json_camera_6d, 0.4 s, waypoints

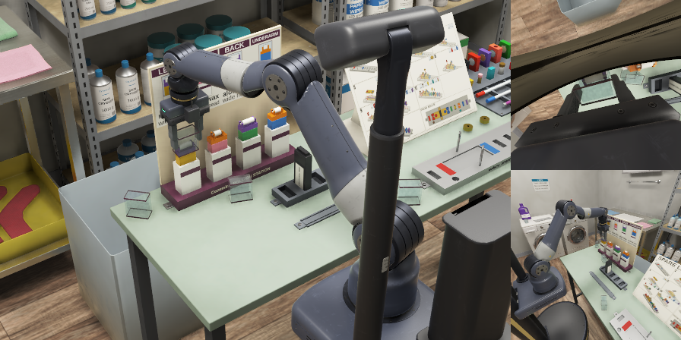R -170 -76 1906, -1 78 63, 82 -35 45, 57. Base. Camera 1245, -2 -81 -59
{"arm": {"position": [-0.170, -0.076, 1.906], "rotation": [-0.568, -0.522, 0.636, 0.823, -0.347, 0.450], "gripper": 0.057}, "base": [0.000, 0.000, 0.000]}

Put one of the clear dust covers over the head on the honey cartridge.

{"arm": {"position": [-0.170, -0.075, 1.907], "rotation": [-0.567, -0.467, 0.678, 0.823, -0.346, 0.450], "gripper": 0.053}, "base": [0.000, 0.000, 0.000]}
